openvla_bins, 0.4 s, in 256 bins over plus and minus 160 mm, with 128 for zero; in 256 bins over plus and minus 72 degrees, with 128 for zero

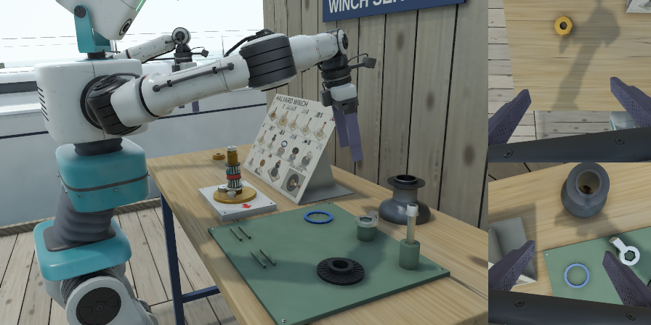R 266 -35 986, 26 92 31, 2 31 -95, 110. L -214 -214 1512, 5 96 28, 51 21 -83, 128. Base. Camera 429, -5 -96 -28

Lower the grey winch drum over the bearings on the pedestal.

202 148 119 126 121 119 218 128 128 128 128 128 128 255 128 128 128
